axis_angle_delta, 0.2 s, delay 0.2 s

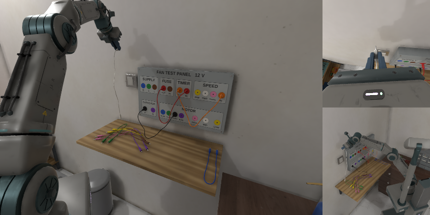R 395 634 517, 48 57 -67, 76 -65 -1, 10. Base. Camera 212 -313 487, 42 84 -34, 90 -44 2

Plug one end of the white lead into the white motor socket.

position: 0.0 0.0 0.0; gripper: 0.0
base: 0.0 0.0 0.0
